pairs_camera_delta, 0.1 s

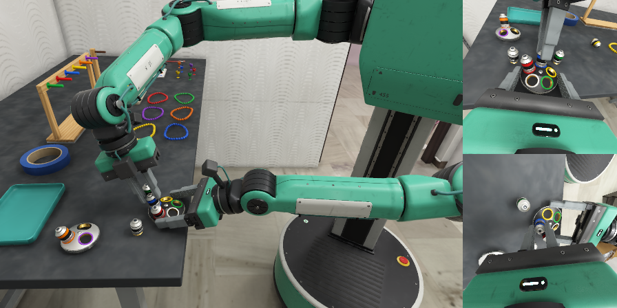R -178 88 614, 29 82 49, 95 -30 -6, 21. L -137 120 627, -92 22 33, 16 -55 82, 79. Camera 471, 4 -83 -56

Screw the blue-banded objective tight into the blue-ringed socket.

R: position x=+0 y=-1 z=+0 rotation rx=-0.2 ry=-0.3 rz=-0.4 grip=+15 | L: position x=+0 y=+0 z=+0 rotation rx=-0.1 ry=+0.0 rz=+0.0 grip=-9
